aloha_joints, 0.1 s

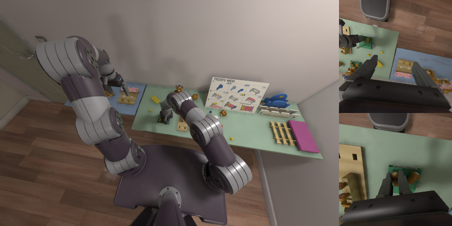R joints -37 71 16 64 0 28 20, 439 96 50, 0 0 -100, -28 96 0, 19. L joints 27 22 6 99 0 53 -27, 419 376 383, 0 0 -100, 0 100 0, 94. Torso joints 806. Base. Camera 10 12 909, 50 7 -86, 14 -99 0
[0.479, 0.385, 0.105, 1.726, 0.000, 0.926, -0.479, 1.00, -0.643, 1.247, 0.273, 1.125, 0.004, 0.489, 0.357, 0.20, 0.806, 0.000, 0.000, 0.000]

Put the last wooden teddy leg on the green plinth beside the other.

[0.479, 0.386, 0.105, 1.726, 0.000, 0.926, -0.479, 1.00, -0.645, 1.264, 0.263, 1.108, -0.004, 0.512, 0.365, 0.00, 0.806, 0.000, 0.000, 0.000]
